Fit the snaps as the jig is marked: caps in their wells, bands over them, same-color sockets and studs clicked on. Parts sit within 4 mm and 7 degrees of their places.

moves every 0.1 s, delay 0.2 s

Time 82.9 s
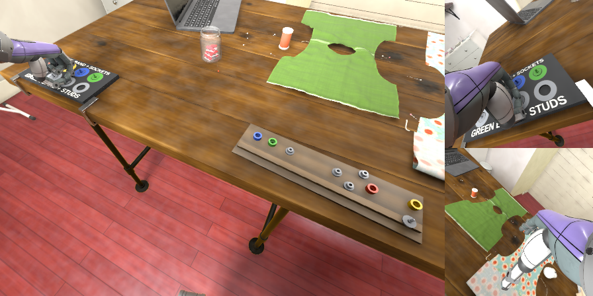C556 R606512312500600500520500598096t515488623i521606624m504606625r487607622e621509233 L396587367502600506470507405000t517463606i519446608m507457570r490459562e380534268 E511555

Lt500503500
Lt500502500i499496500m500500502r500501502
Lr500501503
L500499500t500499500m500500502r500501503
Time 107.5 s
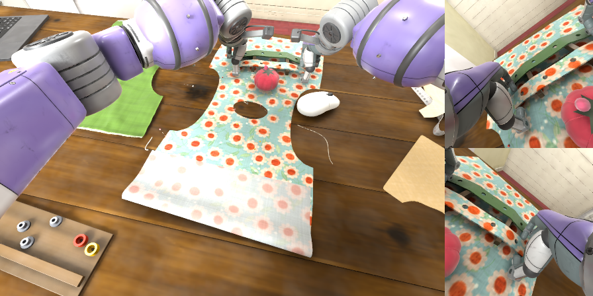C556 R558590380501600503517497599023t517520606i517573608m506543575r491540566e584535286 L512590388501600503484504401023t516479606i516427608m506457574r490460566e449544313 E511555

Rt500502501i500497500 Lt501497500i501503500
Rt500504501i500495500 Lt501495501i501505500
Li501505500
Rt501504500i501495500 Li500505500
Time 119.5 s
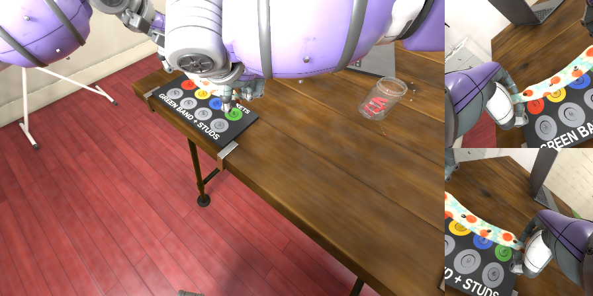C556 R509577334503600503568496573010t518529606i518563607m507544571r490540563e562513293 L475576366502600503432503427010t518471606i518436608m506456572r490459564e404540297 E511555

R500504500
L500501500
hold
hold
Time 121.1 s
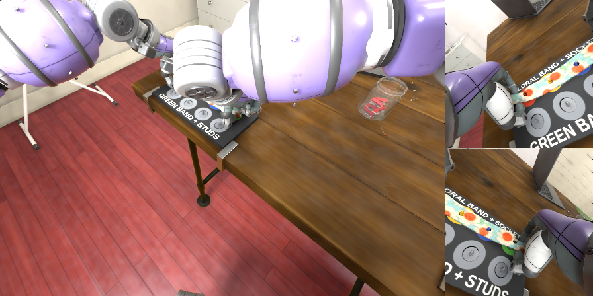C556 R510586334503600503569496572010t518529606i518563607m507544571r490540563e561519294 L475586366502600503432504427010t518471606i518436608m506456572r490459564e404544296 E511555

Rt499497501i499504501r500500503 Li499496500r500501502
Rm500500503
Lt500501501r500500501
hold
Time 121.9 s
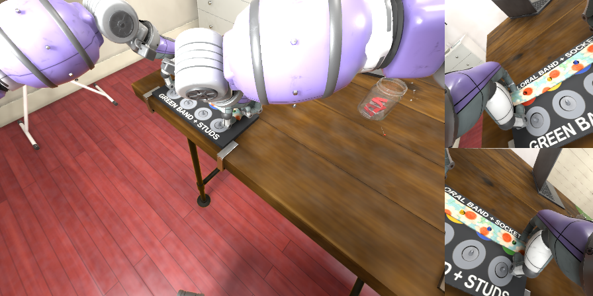C556 R510587334503600503569496572015t517526607i517568608m507544575r490540566e561519294 L474587366502600503432504427015t517474607i517432608m506456574r490460566e404544296 E511555

R499500501t500498500i500503500 Lt500503500i500498500
Rt500497500 Li500497500
hold
hold
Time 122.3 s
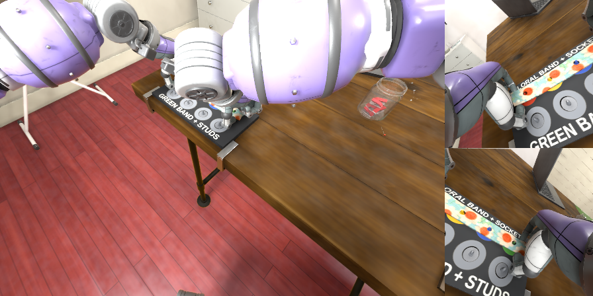C556 R510587334503600503569496572017t517525606i517569608m507544575r490540566e561519294 L474587366502600503432504427017t517475607i517431608m506456574r490460566e404544296 E511555

hold
hold
R500497500t500498500i500502500 L500497500t500502500i500498500
R500492500 L500493500t499503500i499498500
R500488500t499498500i499502500 L500489500i499498500
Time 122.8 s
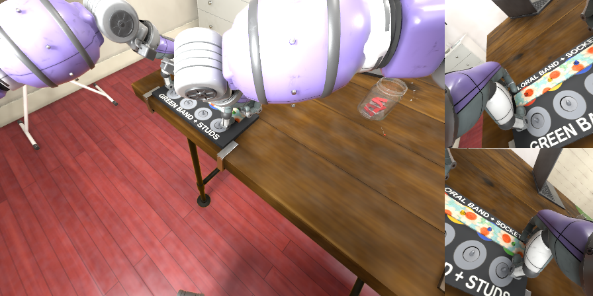C556 R510587334503600503569496573019t517523607i517571608m507544575r490540566e561519294 L474587366502600503432504427019t517477607i517429608m506456574r490460566e404544296 E511555

R501484501500499500500 L500486500t500501500
R507474504500497500500 L503477501500498500500
R514467509500495500500 L507469502500496500500
R526469517500491500500 L518467504500491500500e512485512
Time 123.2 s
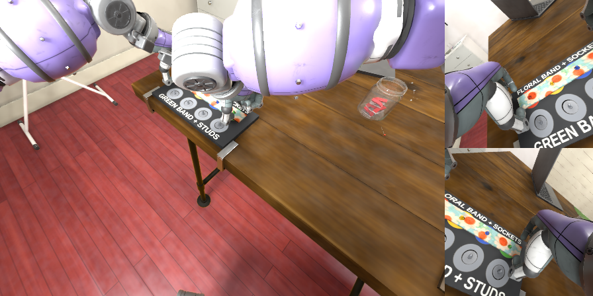C556 R510582334503600503568496573023t516521607i516573608m507544575r490540566e561517294 L475583366502600503432504427023t516480607i516427608m506456574r490460566e404543296 E511555

R535477523500487500500 L526474506500486500500
R539485526500486501500 L529482507500486500500
R536491524500487500500 L526490506500488500500
R526494517500491500500 L518494504500490500500
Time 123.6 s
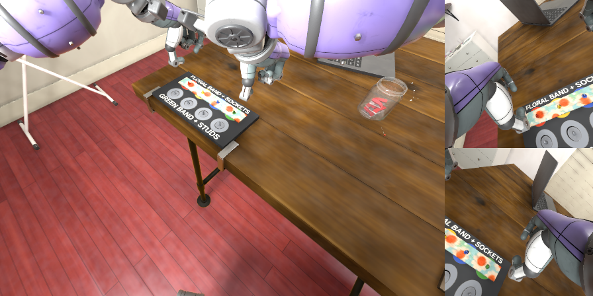C556 R520570341502600503558496581023t516521607i516573608m507544575r490540566e573510289 L482570368502600503442504419023t517479607i516427608m506456574r490460566e409538301 E511555

R516496511500494500500 L511496503500494500500
R508498505 L505498502500497500500
R503500502
L500500500
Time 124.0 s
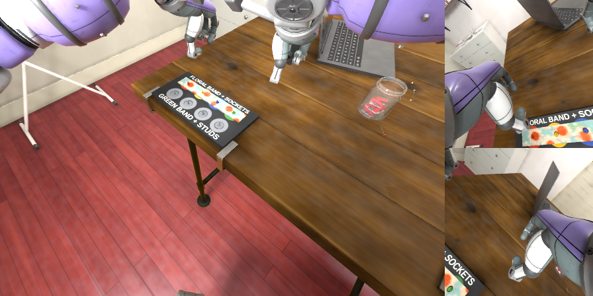C556 R532566349501600503545497589023t516521607i516573608m507544575r490540566e583509284 L490566370502600503454504411023t517479607i516427608m506456574r490460566e417536306 E511555

hold
hold
B499498499
B497495498
B495491496
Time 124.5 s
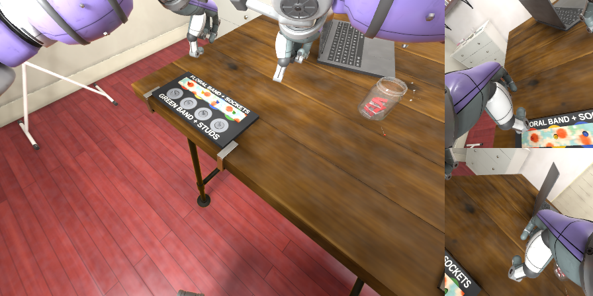C556 R533566349502600503545497589023t516521607i516573608m507544575r490540566e584509284 L490566370502600503455503411023t517479607i516427608m506456574r490460566e418536306 E511555

B493487494
B491483493
B489480492
B487477490
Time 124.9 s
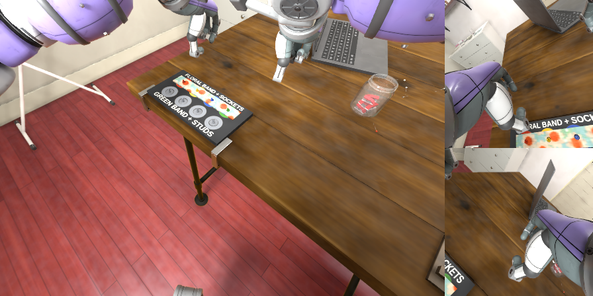C556 R533566349502600503545497589023t516521607i516573608m507544575r490540566e584509284 L490566370502600503455503411023t517479607i516427608m506456574r490460566e418536306 E511555

B486475489
B485472488
B483470487
B482467485
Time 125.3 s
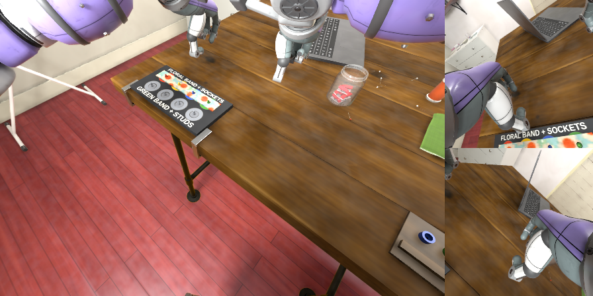C556 R533566349502600503545497589023t516521607i516573608m507544575r490540566e584509284 L490566370502600503455503411023t517479607i516427608m506456574r490460566e418536306 E511555

B480465484
B480465484
B479463484
B479462484
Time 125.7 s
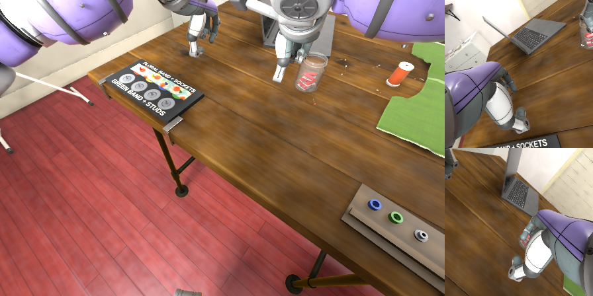C556 R533566349501600503545497589023t516521607i516573608m507544575r490540566e584509284 L490566370502600503455503411023t517479607i516427608m506456574r490460566e417536306 E511555

B479461483
B478461483
B479462483
B479463484
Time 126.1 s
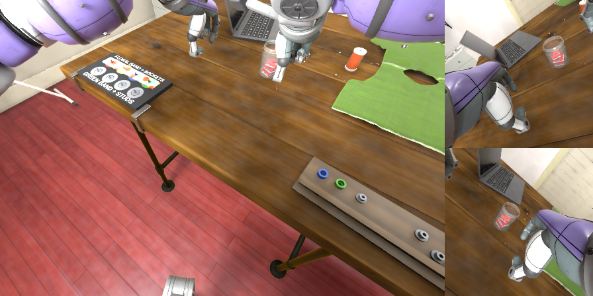C556 R533566349502600503545497589023t516521607i516573608m507544575r490540566e584509284 L490566370502600503455503411023t517479607i516427608m506456574r490460566e418536306 E511555

B479463484
B481466485
B482467485
B483468486
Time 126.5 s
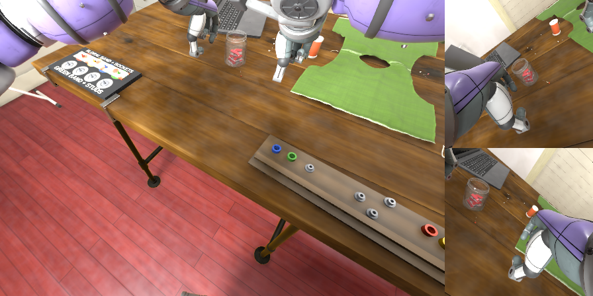C556 R533566349501600503545497589023t516521607i516573608m507544575r490540566e584509284 L490566370501600503455503411023t517479607i516427608m506456574r490460566e417536306 E511555

B483470487
B485473488
B487477490
B489480491
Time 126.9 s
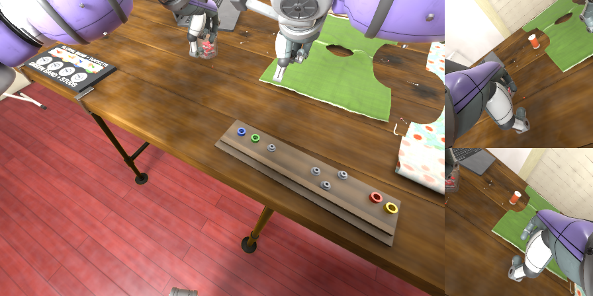C556 R533567349501600503545497589023t516521607i516573608m507544575r490540566e584509284 L490566370501600503455503411023t517479607i516427608m506456574r490460566e417536306 E511555

B491483493
B492486494
B494489495
B496493497
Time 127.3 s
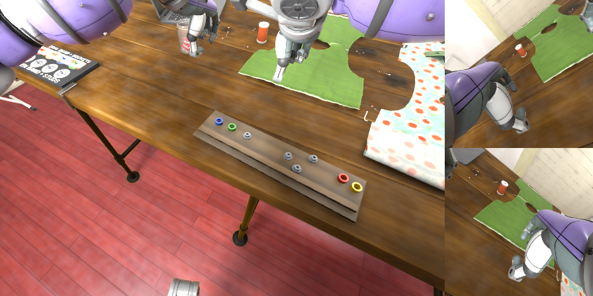C556 R533566349501600503545497589023t516521607i516573608m507544575r490540566e585509283 L490566370501600503455503411023t517479607i516427608m506456574r490460566e418536306 E511555

hold
B501498499
B503496498
B506491496
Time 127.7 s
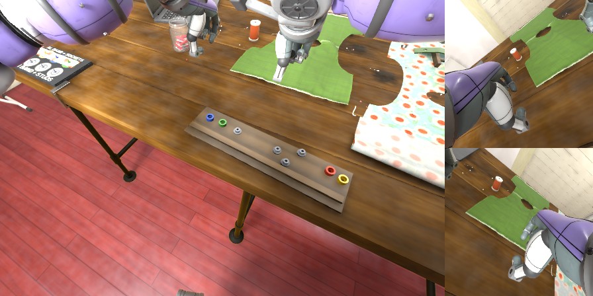C555 R533566349501600503545497589023t516521607i516573608m507544575r490540566e584509284 L490566370501600503455503411023t517479607i516427608m506456574r490460566e417536306 E511555

B508487494
B511483492
B513480491
B515477489
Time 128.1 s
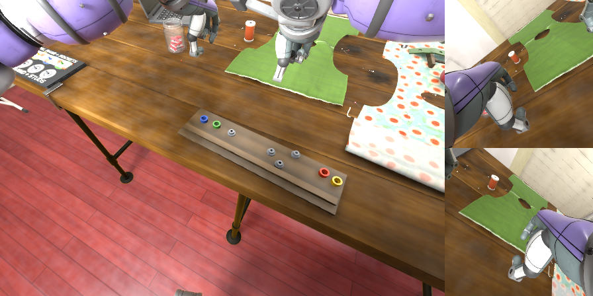C556 R533566349502600503545497589023t516521607i516573608m507544575r490540566e585509284 L490566370502600503455504411023t517479607i516427608m506456574r490460566e419536307 E511555

B517474487
B519471486
B521468486
B522466485
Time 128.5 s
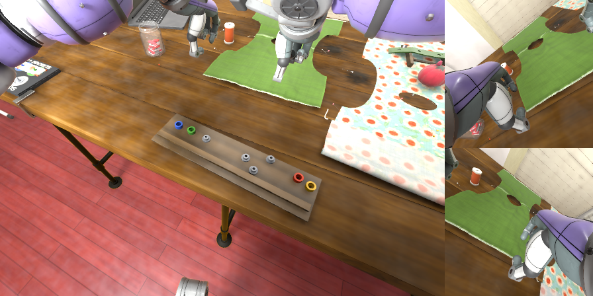C556 R533566349502600503545497589023t516521607i516573608m507544575r490540566e584509284 L490566370502600503455503411023t517479607i516427608m506456574r490460566e418536306 E511555

B523464483
B524463482
B524462482
B524462483
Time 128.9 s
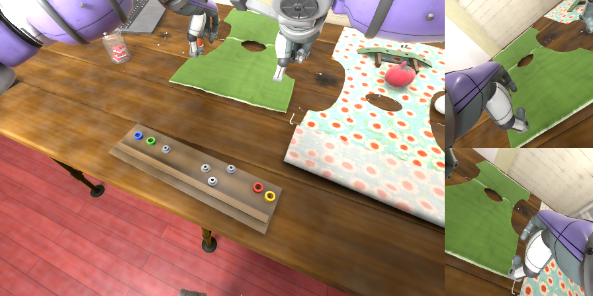C556 R533566349502600503545497589023t516521607i516573608m507544575r490540566e587509284 L490566370502600503455503411023t517479607i516427608m506456574r490460566e421536308 E511555

B525461482
B525461482
B525462482
B524463483
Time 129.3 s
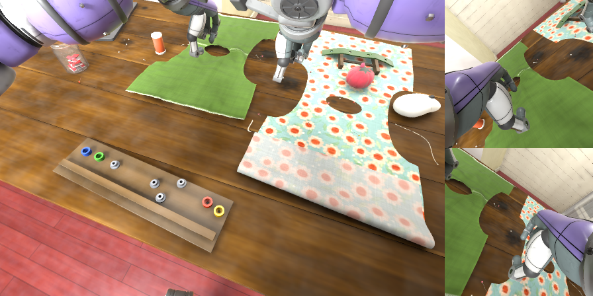C556 R533566349502600503545497589023t516521607i516573608m507544575r490540566e584509284 L490566370502600503455503411023t517479607i516427608m506456574r490460566e418536306 E511555

B522465483
B521466484
B521468485
B519471487
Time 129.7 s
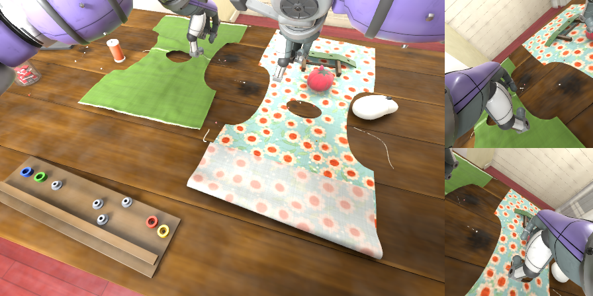C556 R533566349501600503545497589023t516521607i516573608m507544575r490540566e584509284 L490566370501600503455503411023t517479607i516427608m506456574r490460566e418536306 E511555

B517474488
B515478489
B513481491
B511484493
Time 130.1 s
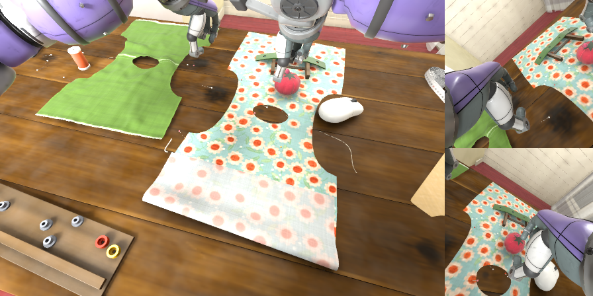C556 R533567349501600503545497589023t516521607i516573608m507544575r490540566e584509284 L490566370501600503455503411023t517479607i516427608m506456574r490460566e417536306 E511555

B508487494
B506491495
B503495498
hold
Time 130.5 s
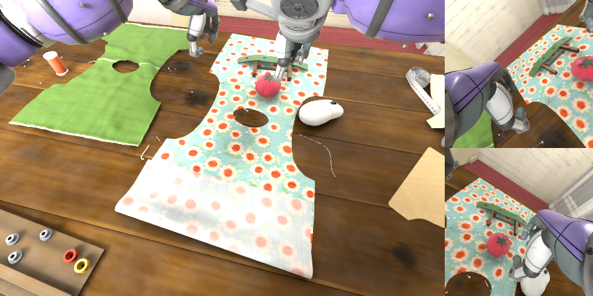C556 R533567349501600503545497589023t516521607i516573608m507544575r490540566e584509284 L490566370501600503455503411023t517479607i516427608m506456574r490460566e417536306 E511555

hold
hold
hold
hold
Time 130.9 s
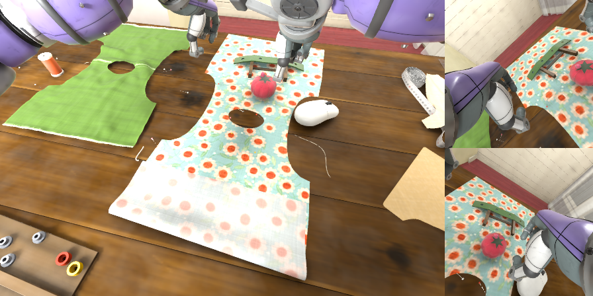C556 R533566349502600503545497589023t516521607i516573608m507544575r490540566e584509284 L490566370502600503455503411023t517479607i516427608m506456574r490460566e418536306 E511555

R504501506500499500500 L503501504500499500500
R509502513500497500500 L508502509500497500500
R517504525500494500500 L515503516500494500500
R524505534500492500500 L521505522500492500500
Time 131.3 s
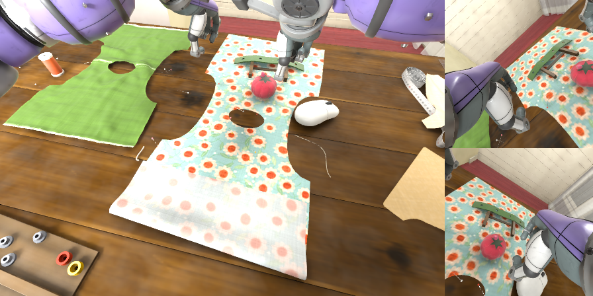C556 R534567351502600503544497590023t516521607i516573608m507544575r490540566e584510284 L491567372502600503456503410023t517479607i516427608m506456574r490460566e418536307 E511555

R529506540500491500500 L526507528500490500500
R531507545501490500500 L530509532500489500500
R531510545501489500500 L530513532501489500500
R530515543501490500500 L527519529501489500500
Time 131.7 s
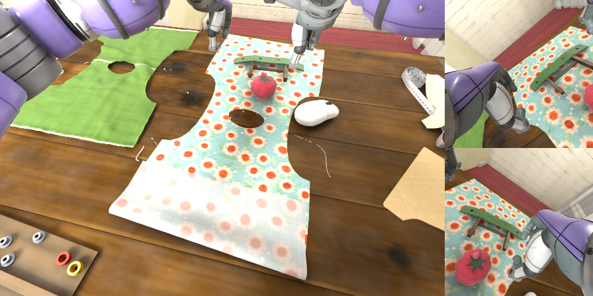C556 R544569366501600502533498594023t516521607i516573608m507544575r490540566e585513284 L501569382501600502468503405023t517479607i516427608m506456574r490460566e431536311 E511555

R524522536501492500500 L519525521501492500500
R519528528501493500500 L512527514501495500500
R510525516 L505522507501497500500
R503519507 L502515502
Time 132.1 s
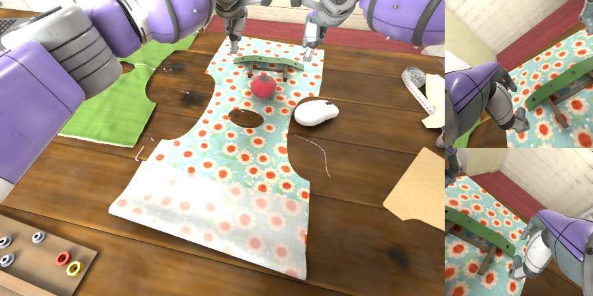C556 R556577383501600502520498598023t516521607i516573608m507544575r490540566e580521288 L511578393501600503481503402023t517479607i516427608m506456574r490460566e451537314 E511555

R500510502 L500508500
L500502500
hold
hold
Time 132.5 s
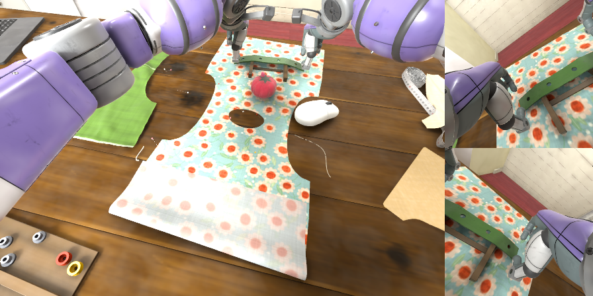C556 R558584386501600503517497598023t516521607i516573608m507544575r490540566e577527289 L512584394501600503483503402023t517479607i516427608m506456574r490460566e455540314 E511555

R500508500500499500500 L500508500e499500500
R500516499 L499516500
R500516500 L499516500500500501500
R500511500 L500511500
R500506500501500500500 L501506499
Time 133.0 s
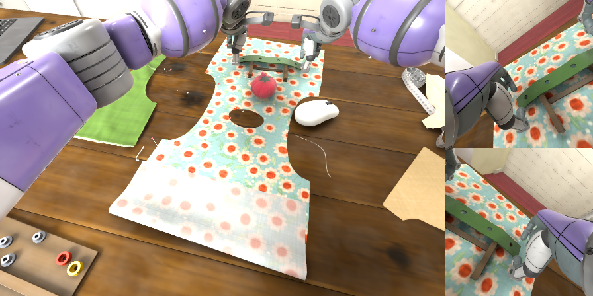C556 R558587386501600503517497599023t516521607i516573608m507544575r490540566e577529289 L512587394501600503483503402023t517479607i516427608m506456574r490460566e455541313 E511555

R500504500 L500504500
hold
R500502500
Rt501499500
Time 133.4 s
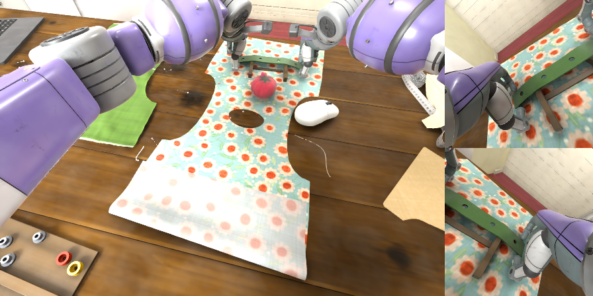C556 R558590386501600504517496599023t516521606i516573608m507544575r490540566e577531289 L512590394500600503483503402023t517479607i516427608m506456574r490460566e455542313 E511555

Rt501505500i501494499 Lt501495500i501505500
hold
Ri501495500 Lt500495500i500505500
Ri501496500 Li500505500
Rt500498500i500499500
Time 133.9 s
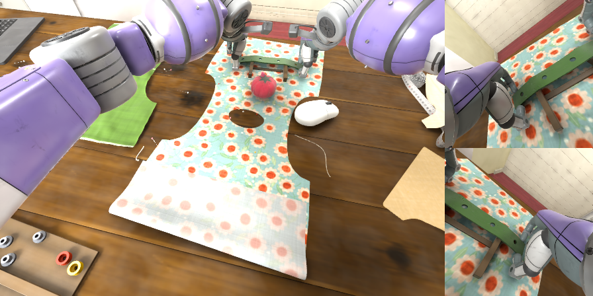C556 R558590386501600504517496599017t517524606i517568607m507544575r490540566e577531289 L512590394500600503483503402017t517476606i517431608m506456574r490460566e455542313 E511555

Rt500501500i500497499m500500498r500500499 Lt500501499i501502499
Rt500502500i500497499m500500497r500500497 Lt500499499i500503498m500500497r500500497
Rm500500497 Lt500498500
R500500500t501502500i501497500m500500497r500500497 L500499500t500498500m500500497r500500497
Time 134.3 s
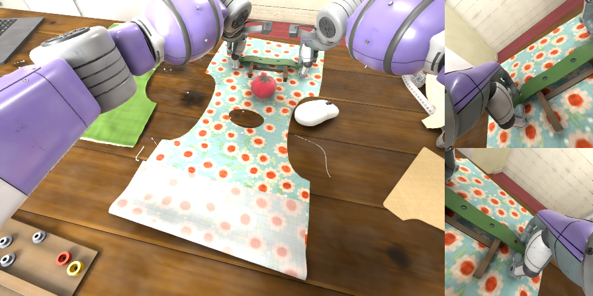C556 R558590386501600504517496599015t517525605i518566607m507544574r490540566e577531289 L512590394500600503483503402014t517474606i518435608m506456574r490460566e455542313 E511555

R500498500t500502500i500498500m500500497r500500497 L500497500t500498500i500502500m500500497r500500497
R500494500t501502500m500500497 L500494500m500500497r500500497
R500488500t501502500m500500497r500501498 L500489500t500498500m500500497
R500485500 L500485500r500499498
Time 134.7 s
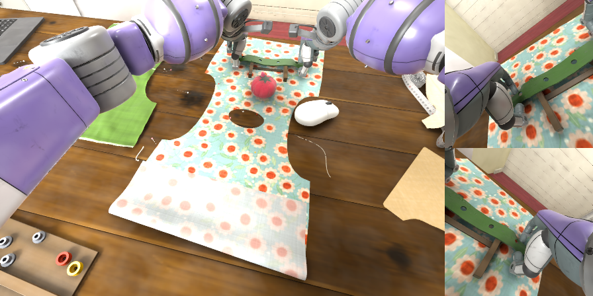C556 R558590386501600504517496599010t517528606i518562607m507544570r490540562e577531289 L512590394500600503483503402011t517472606i518437606m506456570r490460562e455542313 E511555

R500483500t500501500i500501500 L500483500
R500485500m500500501r500500501 L500485500i500499501
R500489501m500500502r500500502 L500489500m500500501r500500501
R500494501t500499500i500501500m500500503 L500494500m500500502r500500502
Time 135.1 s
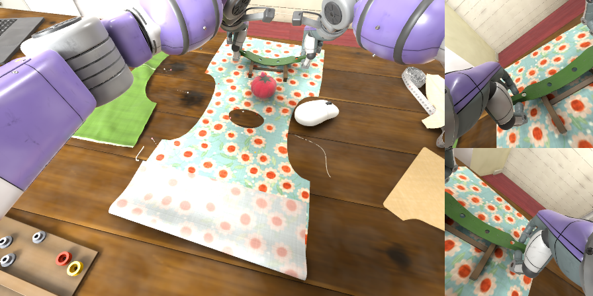C556 R558584386501600504517496599008t518529606i518562607m507544567r490541560e578528289 L511584394500600504483503402008t517470606i518438606m506456567r490459559e455540314 E511555

Rm500500503r500499502 Lt501501500i500499500m500500503r500501503
Rr500499502
Rm500500502 Lm500500502r500500502
Rt500501500i500499500m500500501 Lm500500502
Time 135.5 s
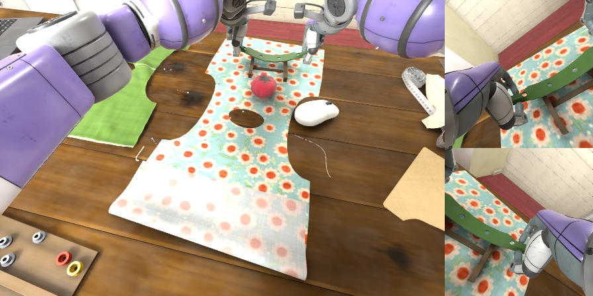C556 R558581386501600504517496599010t518529606i518563607m507544571r490541562e578526289 L511581394500600503483503402009t517471606i518437607m506456570r490459562e454538314 E511555

R499497499m500500499r500500499 L500497500m500500501
R498491498m500500498r500501498 L499492499t500499500i500501500
R495484493500502500500m500500498 L495485496500502500500m500500499r500500499
R488479485500504501500 L489479492500504500500m500500498
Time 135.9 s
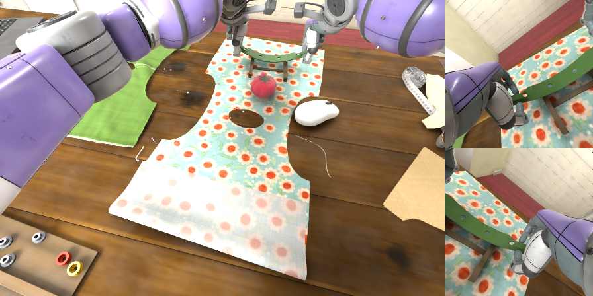C556 R558581386501600504517496599009t518529606i518563607m507544571r490540563e578526289 L511581394500600503483503402010t518471606i518436607m506456571r490459563e454538314 E511555

R482478478500506500500t500499500i500501500 L483478488500506500500
R477483473499508500500m500500501r500499501 L480483485500508499500e465495498
R475488470499509500500r500499502 L478488484500509500500t500501500i500499500m500500501
R473491469499509500500m500500502 L477491483500509500500r500500501
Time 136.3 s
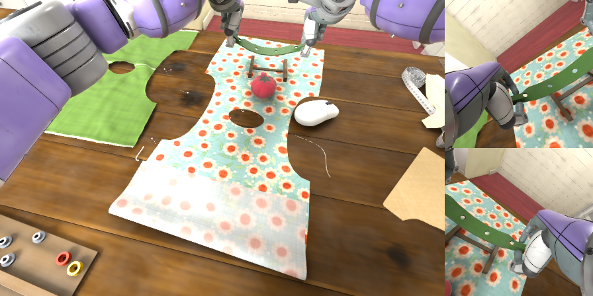C556 R553573380501600504522496597009t518529606i518563607m507544570r490541561e582520287 L507572391500600504477504403009t518470606i518437607m507456570r490459562e447536314 E511555

R473493469500509500500t500501500i500499500m500500501e498485498 L477494482499509500500m500500502
R472494469500509500500t500502500i500498500m500500499r500501499 L477495482499509500500
R472496469499509500500m500500498r500501498 L478496483499509500500i500501500
R471496470499508500500t500501500i500499500m500500498 L479496483500508499500t500499500m500500499
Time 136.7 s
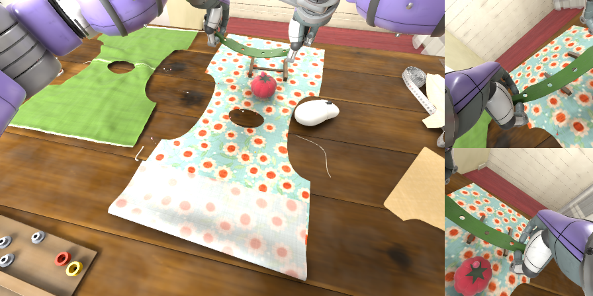C556 R540567365501600505537495593010t518529606i518563607m507544571r490540563e583513285 L496568382501600504463504407010t518471606i518436607m507456571r490459563e431535311 E511555

R471498470499508500500 L479498483500508499500r500500499e471498487
R471499469499509500500t500499500i500501500 L478499482499509500500m500500498
R471499469499509500500m500500501r500499501 L478500482499509500500
R471500470499509500500i500501500m500500502 L479500482499509500500t500501500
